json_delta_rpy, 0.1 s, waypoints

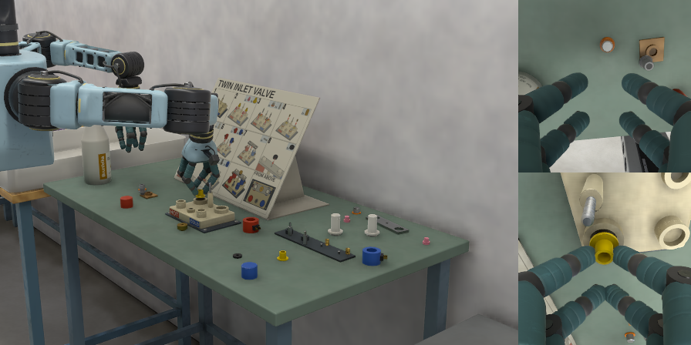R 478 -53 839, 0 22 -97, -100 0 0, 10, tips 19 -13 131, 19 13 131, -19 6 130, -19 -6 130. L 403 199 906, 0 0 -100, 0 -100 0, 26, tips 19 21 131, 19 -21 131, -19 -21 131, -19 21 131. Base. Camera -256 -1619 1354, 49 83 -27, 86 -51 -1

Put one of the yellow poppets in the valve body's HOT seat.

{"right": {"position": {"x": 0.8, "y": 1.3, "z": -4.5}, "rotation": {"roll": 0.8, "pitch": 0.2, "yaw": -0.4}, "grip": 0.00, "thumb": {"thumb_x": 0.0, "thumb_y": 4.9, "thumb_z": -1.7}, "index": {"index_x": 0.0, "index_y": -7.9, "index_z": -2.7}, "middle": {"middle_x": 0.0, "middle_y": -5.9, "middle_z": -2.8}, "ring": {"ring_x": 0.0, "ring_y": 5.9, "ring_z": -2.8}}, "left": {"position": {"x": 0.0, "y": -0.7, "z": 0.1}, "rotation": {"roll": 0.0, "pitch": -0.1, "yaw": 0.0}, "thumb": {"thumb_x": 0.0, "thumb_y": 0.2, "thumb_z": 0.1}, "index": {"index_x": 0.0, "index_y": -0.2, "index_z": 0.2}, "middle": {"middle_x": 0.0, "middle_y": -0.2, "middle_z": 0.2}, "ring": {"ring_x": 0.0, "ring_y": 0.2, "ring_z": 0.2}}}
